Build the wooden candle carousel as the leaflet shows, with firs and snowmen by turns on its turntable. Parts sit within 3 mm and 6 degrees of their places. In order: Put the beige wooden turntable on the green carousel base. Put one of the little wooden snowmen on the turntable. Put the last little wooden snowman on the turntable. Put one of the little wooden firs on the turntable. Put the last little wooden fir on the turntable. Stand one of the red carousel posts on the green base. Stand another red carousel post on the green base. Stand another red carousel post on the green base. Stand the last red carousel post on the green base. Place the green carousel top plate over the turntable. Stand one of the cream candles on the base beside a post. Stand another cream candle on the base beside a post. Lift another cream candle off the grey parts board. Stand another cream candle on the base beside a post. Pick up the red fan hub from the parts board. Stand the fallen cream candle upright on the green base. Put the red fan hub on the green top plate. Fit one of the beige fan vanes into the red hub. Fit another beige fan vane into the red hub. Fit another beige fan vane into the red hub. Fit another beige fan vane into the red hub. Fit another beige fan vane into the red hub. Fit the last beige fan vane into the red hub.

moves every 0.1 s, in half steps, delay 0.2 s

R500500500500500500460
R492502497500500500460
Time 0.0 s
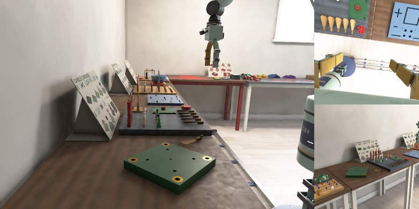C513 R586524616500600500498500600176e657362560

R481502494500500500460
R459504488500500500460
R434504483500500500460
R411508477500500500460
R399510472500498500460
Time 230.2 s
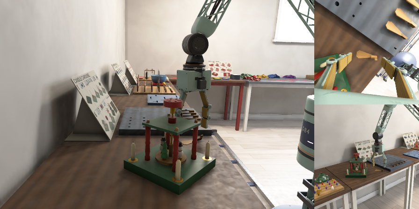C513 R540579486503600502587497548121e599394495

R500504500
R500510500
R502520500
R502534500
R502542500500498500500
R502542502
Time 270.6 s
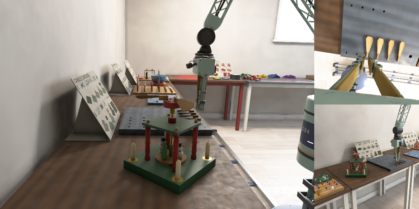C513 R558571540500600502495498600014e612381530

hold
hold
hold
hold
R500512500500500500503
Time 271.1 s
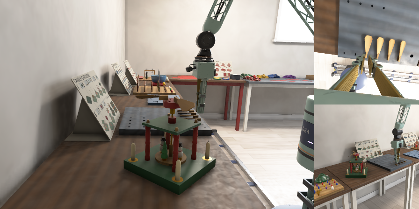C513 R558573541500600503495497600014e611383530

R500524500
R498540500
R500544500
R500538500
R500522500
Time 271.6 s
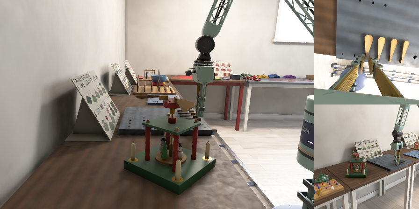C513 R558579541500600503495497600017e607386531

R500510500
hold
hold
hold
R500500500500498500483
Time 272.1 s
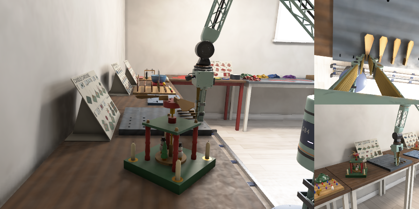C513 R558583541500600503495497600017e603390531

hold
hold
hold
hold
hold
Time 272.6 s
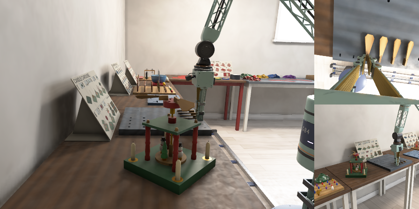C513 R558583541500600503494497600007e603390531

R500498500
R500488500
R500474498500502500500
R497456494500506502500
R492444483500512500500
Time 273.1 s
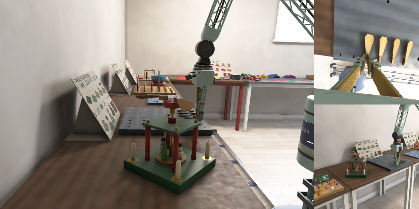C513 R558582541500600503494497600007e604389531

R484436457500522500500
R473436432500534498500
R467438413500544498500
R462442401498554500500
R461444397496562502500
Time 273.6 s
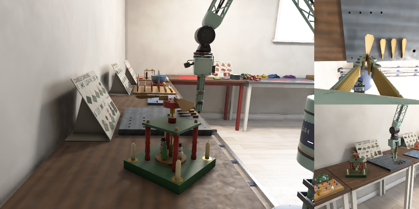C513 R553564528500600504520496598007e614379520

R461448397496564502500
R461450399496566502500
R462454403496568500500
R462456405496568500500
R462456405498568502500
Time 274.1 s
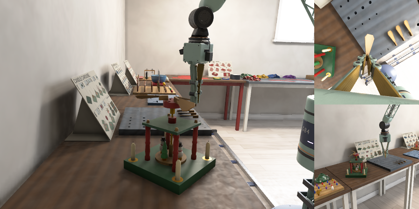C513 R543550501501600504572496569007e619376505

R464456403498570502500
R464458401498570502500
R462458401498570500500
R459458400498570500500
R457458398498568502500
